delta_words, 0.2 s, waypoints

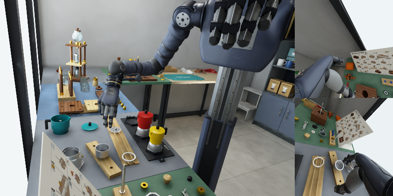R -108 383 730, 1 100 0, -12 0 -99, 76, tips 15 1 125, 24 92 126, 7 92 125, -10 40 66, -22 39 59. L 119 1 299, 0 100 0, 50 0 87, 96, tips 15 12 123, 21 -106 124, 4 -106 125, -13 -107 122, -28 -104 102. Base. Camera 538, 4 35 94, 99 -11 0

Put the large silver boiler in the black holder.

R left 37 down 11 near 37 tipaway 0 open 1t500500500i500500500m500500500r500500499l500500500 L right 0 tipaway 0 B500500500
